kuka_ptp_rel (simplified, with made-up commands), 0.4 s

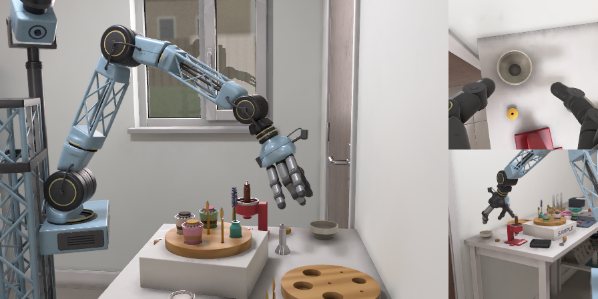R joints 17 20 -18 101 8 27 84, 711 -421 124, 44 -33 -84, -56 -83 4, 80, tips 0 -53 176, 30 125 157, 0 51 178, -30 124 157. Torso joints 303. Camera 222 -1555 417, 23 96 -14, 97 -23 -1

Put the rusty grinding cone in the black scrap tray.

PTP_REL {A1 -3.46, A2 -9.16, A3 -3.96, A4 6.19, A5 -5.38, A6 4.48, A7 3.96}
GRIP(51.0)
SET_thumb({thumb_x 0.0, thumb_y 9.3, thumb_z 0.1})
SET_middle({middle_x 0.0, middle_y -14.3, middle_z 0.0})
